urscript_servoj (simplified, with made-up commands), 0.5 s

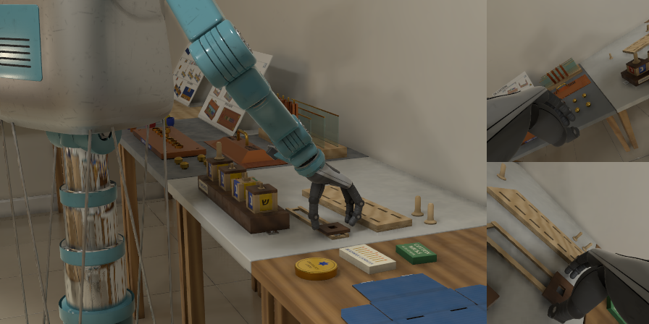R joints -37 49 -3 97 -3 -30 74, 240 -494 29, 0 0 -100, 87 -49 0, 64, tips 15 7 124, 21 86 125, 4 86 126. L joints -18 72 -11 130 43 -38 32, 338 285 217, 0 -15 -99, -94 34 -5, 12, tips 15 -33 124, 21 -60 126, 4 -61 125. Torso joints 438. Base. Camera -1142 -1380 553, 75 61 -23, 63 -78 -3
right: servoj([-0.6524, 0.8597, -0.0441, 1.6907, -0.0466, -0.5311, 1.2900])
right: rq_move(84)
right: set_thumb([0.015, 0.007, 0.124])
right: set_index([0.021, 0.086, 0.125])
right: set_middle([0.004, 0.086, 0.126])
left: servoj([-0.3081, 1.2626, -0.1966, 2.2635, 0.7529, -0.6659, 0.5554])
left: rq_move(222)
left: set_thumb([0.015, -0.033, 0.124])
left: set_index([0.021, -0.060, 0.126])
left: set_middle([0.004, -0.061, 0.125])
set_torso([0.438])
set_base([0.000, 0.000, 0.0000])

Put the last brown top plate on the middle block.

right: servoj([-0.6130, 0.8269, -0.0686, 1.6344, -0.0673, -0.5021, 1.2772])
right: rq_move(124)
right: set_thumb([0.015, 0.014, 0.124])
right: set_index([0.021, 0.077, 0.125])
right: set_middle([0.004, 0.076, 0.126])
left: rq_move(223)
left: set_index([0.021, -0.061, 0.126])
set_base([0.000, 0.000, -0.0005])
